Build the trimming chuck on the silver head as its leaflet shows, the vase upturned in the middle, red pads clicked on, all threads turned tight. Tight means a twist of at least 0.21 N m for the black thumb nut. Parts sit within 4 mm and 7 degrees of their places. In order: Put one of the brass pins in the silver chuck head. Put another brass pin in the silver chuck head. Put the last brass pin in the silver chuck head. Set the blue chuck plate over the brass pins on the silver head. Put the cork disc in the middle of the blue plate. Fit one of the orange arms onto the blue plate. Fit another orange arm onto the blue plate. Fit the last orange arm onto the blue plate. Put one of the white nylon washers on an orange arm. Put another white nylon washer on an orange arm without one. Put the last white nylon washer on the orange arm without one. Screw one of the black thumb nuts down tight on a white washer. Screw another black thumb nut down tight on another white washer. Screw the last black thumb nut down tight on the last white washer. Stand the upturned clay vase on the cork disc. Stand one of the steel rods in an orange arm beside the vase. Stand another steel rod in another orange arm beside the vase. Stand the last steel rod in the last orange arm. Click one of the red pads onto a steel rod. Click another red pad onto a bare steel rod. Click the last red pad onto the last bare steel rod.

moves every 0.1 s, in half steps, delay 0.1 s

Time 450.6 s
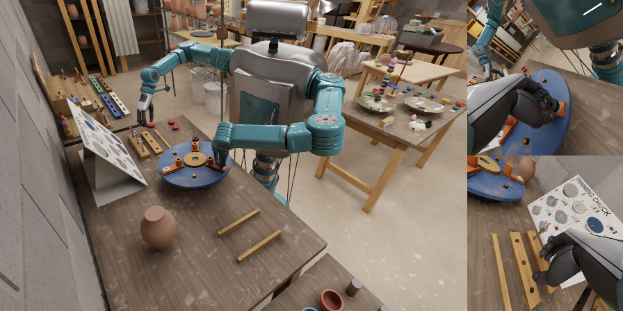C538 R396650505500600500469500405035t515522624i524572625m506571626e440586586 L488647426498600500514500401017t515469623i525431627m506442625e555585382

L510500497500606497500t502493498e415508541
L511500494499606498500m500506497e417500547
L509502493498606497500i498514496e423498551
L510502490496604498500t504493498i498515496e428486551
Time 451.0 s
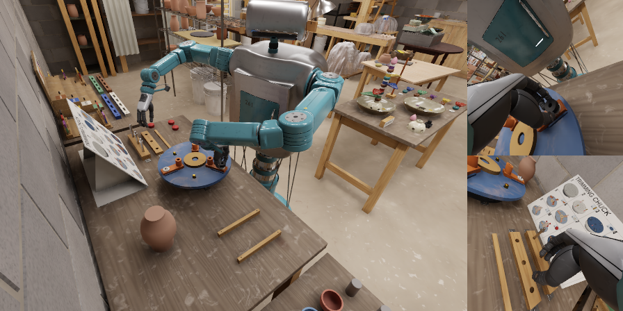C538 R396650505500600500469500405035t515522624i524572625m506571626e440586586 L488647428498600501442500419017t513469623i524432627m506442625e538586392

L509500488496588498500e447484542
L509500485496568498500e465488530
L508500484496538498500t506491498e482494516
L505500483496514498500
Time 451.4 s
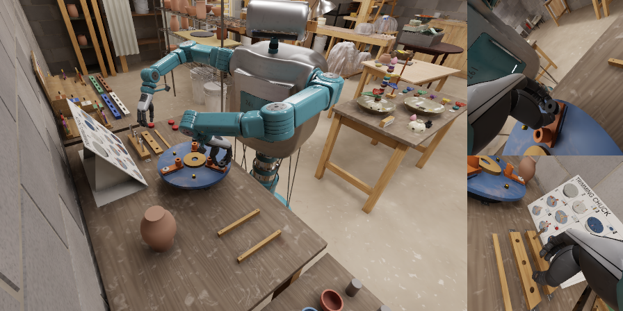C538 R396650505500600500469500405035t515522624i524572625m506571626e440586586 L489647428499600502410500456017t512471624i524435626m506442625e530584398

Lt504489497i499510497
hold
hold
hold
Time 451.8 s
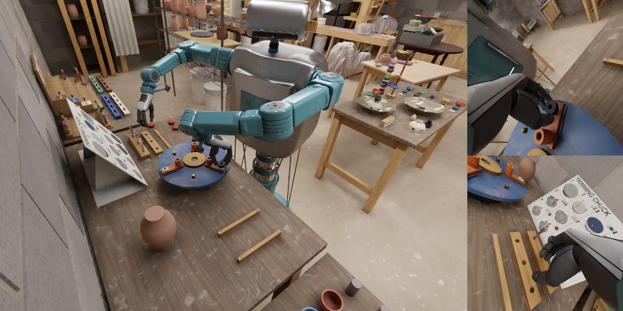C538 R396650505500600500469500405035t515522624i524572625m506571626e440586586 L489647428499600501409500458017t510471623i524435626m506442625e530584399

L500500497500500500500
hold
hold
hold
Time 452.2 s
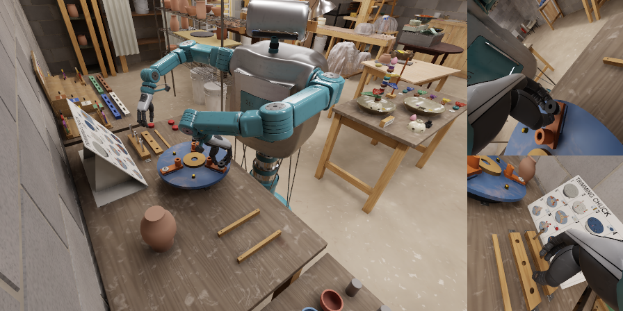C538 R396650505500600500469500405035t515522624i524572625m506571626e440586586 L489647428498600502409499458017t511471623i525435626m506443624e530584399

L500500500500500500500
hold
hold
Lt504489498m500503499
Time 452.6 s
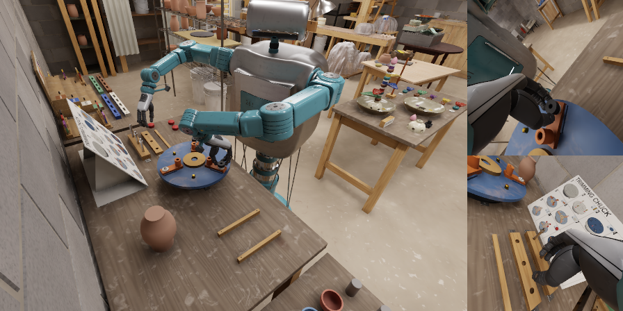C538 R396650505500600500469500405035t515522624i524572625m506571626e440586586 L488647428498600502409499458016t512471623i525435626m506443624e530584399

L500500500500500500500
hold
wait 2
L500500497t503490497
L503500490498496497500t501495499i499504499m500502499
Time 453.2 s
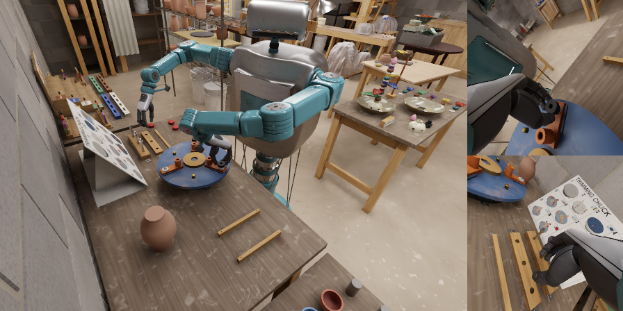C538 R396650505500600500469500405035t515522624i524572625m506571626e440586586 L488647428497600503409499459017t512471624i525435626m506443624e530584398

L505498483495492494500t501500500i500499500m500500499
L505494483495480494500t501501500m500499500
L506492485496464495500t502501500i500498500m500499500
L506492488499440498500t502502500i500498500m500500499e534496468
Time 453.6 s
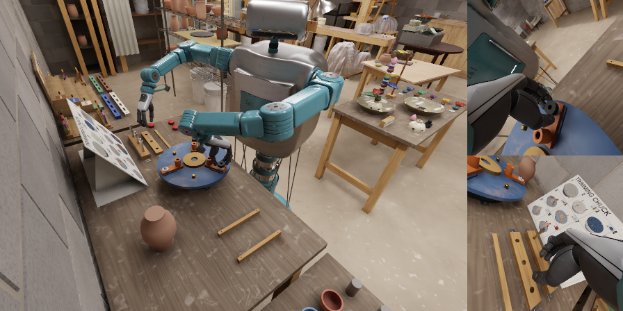C538 R396650505500600500469500405035t515522624i524572625m506571626e440586586 L489647427500600500416500446023t510473624i525433626m506437626e531584397

L504494492499422498500t502502500i500497500m500501498e549498459
L503496495500408497500t503507500i500495500m500493498e564500452
L502496496500398497500t503506500i499496499m500493497
L499496498502394499500t502503500i499498499m500494498e584494452
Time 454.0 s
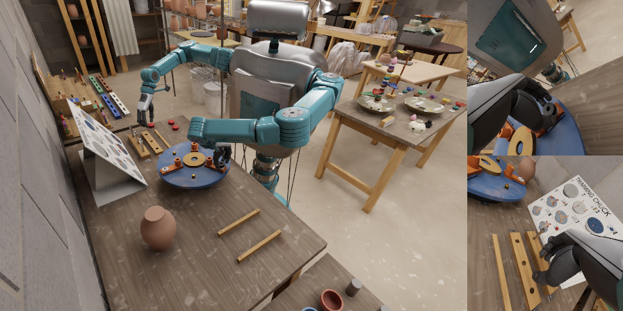C538 R396650505500600500469500405035t515522624i524572625m506571626e440586586 L489646426500600499464499407035t513479624i525429626m506429625e544584388

L500498500502396499500t501499500m500496499
L501498502502396499500t501498500m500500501e580480465
L501498502502396499500
L501498502504406499500m500502501e558456483
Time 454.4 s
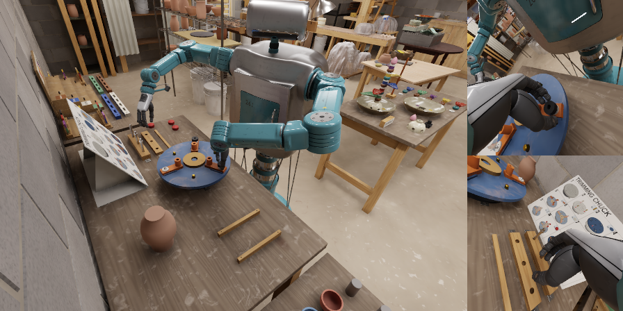C538 R396650505500600500469500405035t515522624i524572625m506571626e440586586 L489646426500600498538498407035t515478624i524428625m506427625e560579380

L500498503504416499500e532436495
L500498503502426499500
L502498503500438500500
L502500503502450499500e491446515
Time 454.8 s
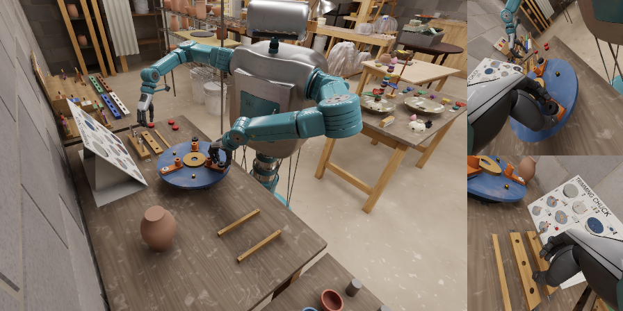C538 R396650505500600500469500405035t515522624i524572625m506571626e440586586 L489646426500600499580499440035t515478624i524428625m506428625e564564381

L502500503502454499500e507496499
L501502502502452499500e522538486
L502502499500438500500
L500500497499424498500
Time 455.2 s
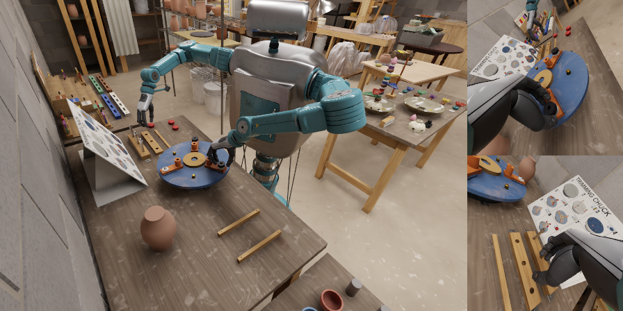C538 R396649505500600500469500405035t515522624i524572625m506571626e440585586 L490646426501600500596499474035t515478624i524428625m506428625e566569379

L498500497500410500500
L497500500500402500500
L498500501497398500500e425534521
L498500501497396500500
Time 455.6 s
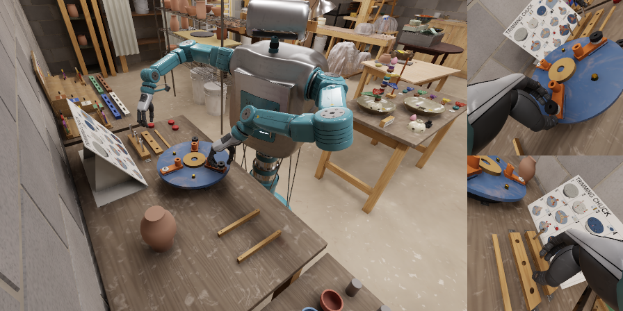C538 R396650505500600500469500405035t515522624i524572625m506571626e440585586 L490646426500600501591499541035t515478624i524428625m506428625e558579381

L498500501499396498500e407528540
L500502500500396497500e409518549
L501502502498406497500e419502549
L501500502498424497500e435486543
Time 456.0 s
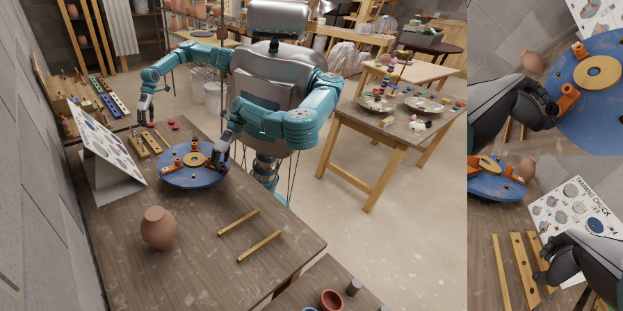C538 R396649505500600500469500405035t515522624i524572625m506571626e440585586 L489646426499600501541500591035t515478624i524428625m506428625e540583390

L501500502498450497500e460482527
L500500500499478498500
hold
hold
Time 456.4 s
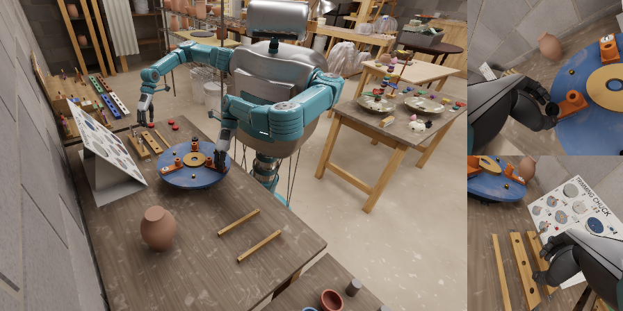C538 R396650505500600500469500405035t515522624i524572625m506571626e440586586 L489646426500600500519500598035t515478624i524428625m506428625e535581394

hold
Le502510499
Le508534497
Le512552496
Le513556497
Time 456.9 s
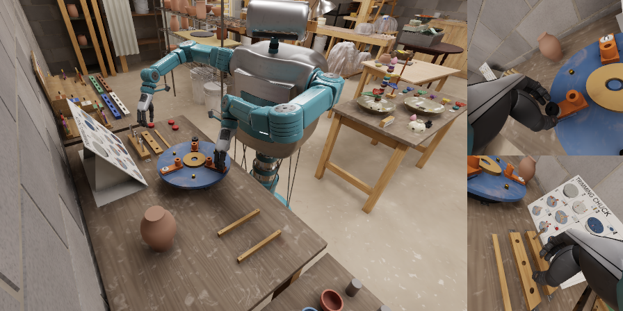C538 R396649505500600500469500405035t515522624i524572625m506571626e440585586 L489646426500600500520500598035t515478624i524428625m506428625e536587393

L500504497t500497500i500503500m500503500e510544500
L500510497500502500500t500496500i500504500m500505500e506518498
L499512498500508500500i500504500e503500498
L499506498500518500500t500502500i500504500m500505500e508488491
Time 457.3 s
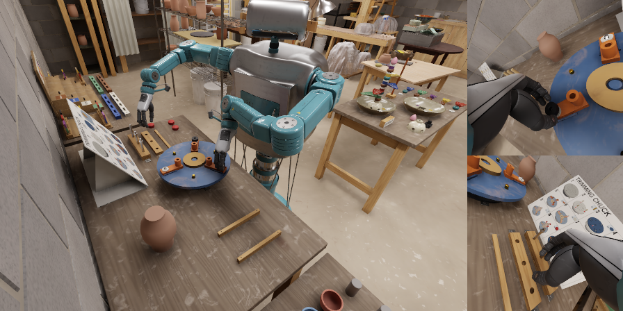C538 R396650505500600500469500405035t515522624i524572625m506571626e440586586 L489647426500600500521500598030t515476624i524431625m506432625e538592393

L499502498500534500500i500504500m500505500
L502502499500558500500i500504500m500505500
L500500500501580502500i500504500m500505500e558466460
L500498500501594502500i500499500m500505500
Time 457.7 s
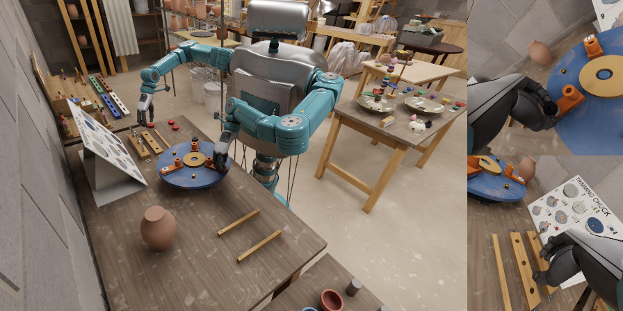C538 R396650505500600500469500405035t515522624i524572625m506571626e440586586 L489648426501600500551500586027t515478624i524435625m506438625e545587387

L501498502501602502500i500499500m500505500e588464456
L501498502501604502500t501496500i499503500m500501500
L500498503502604503500t501491499i499506499m500502498e583466473
L500500503503604500500t501487498i499509498m500503498
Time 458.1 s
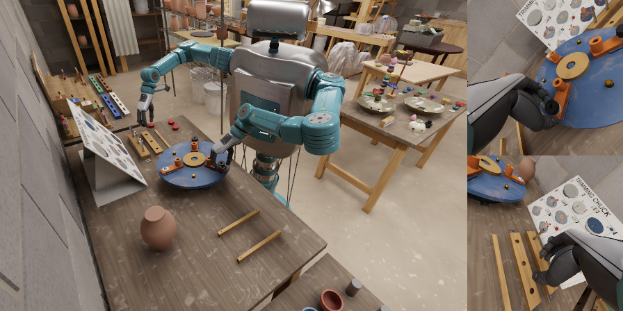C538 R396650505500600500469500405035t515522624i524572625m506571626e440586586 L489648426501600499595499530024t515476624i524434626m506442625e562580380

L501500502503598500500m500503498
L500498503504578502500t501490498i499511497m500504499e511444501
L502498503504560502500t501492498i498513497
L501498502503552500500
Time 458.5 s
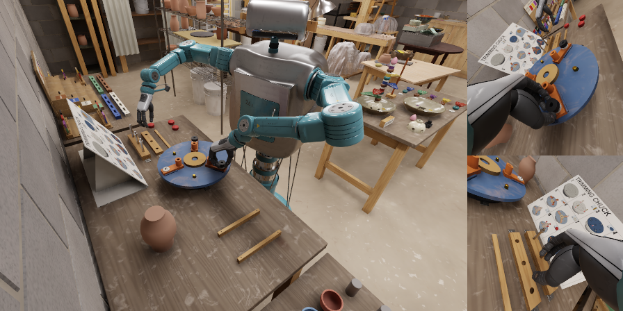C538 R396650505500600500469500405035t515522624i524572625m506571626e440585586 L489648426500600500594500467016t515470624i524433626m506444624e566569379

L503498500500552500500e488496504
L503498500500556500500t501494498e508548491
L504500502502560499500i499513496e507582489
L506500501502562499500e499580496
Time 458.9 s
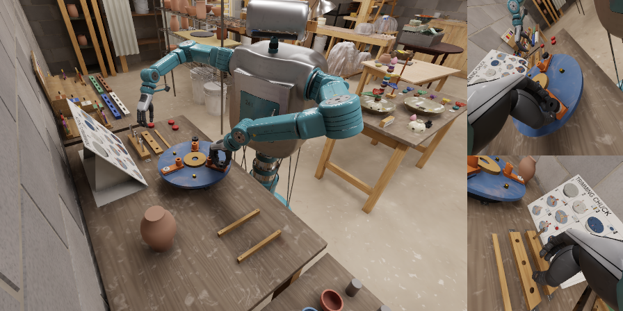C538 R396650505500600500469500405035t515522624i524572625m506571626e440586586 L488648425500600500575500433016t515470623i524433627m506445624e565575379

L507500502500576497500
L508500501499594498500i499513497
L510500500502604499500m500503498
L512500499500606497500t501495499e419518533
